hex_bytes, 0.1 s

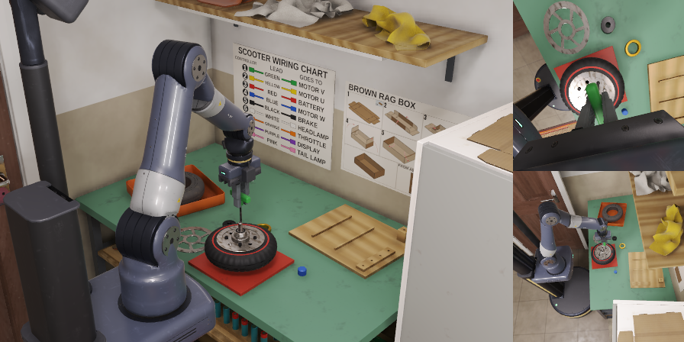R -51 879 1543, 1 100 1, 73 -1 68, 15. Base. Camera 1060, 0 45 89, 100 1 0

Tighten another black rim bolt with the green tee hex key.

8017F78018067F3ACEFFF800800800
